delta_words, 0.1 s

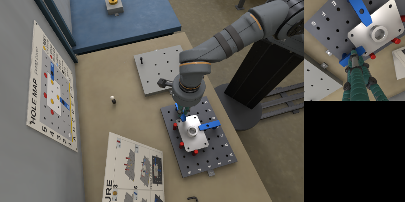R 94 660 304, 0 100 0, 35 0 -94, 14. Base. Camera 1606, -4 88 47, 100 4 0

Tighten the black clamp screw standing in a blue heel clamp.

R up 1 ccw 12 open 10 B500500500
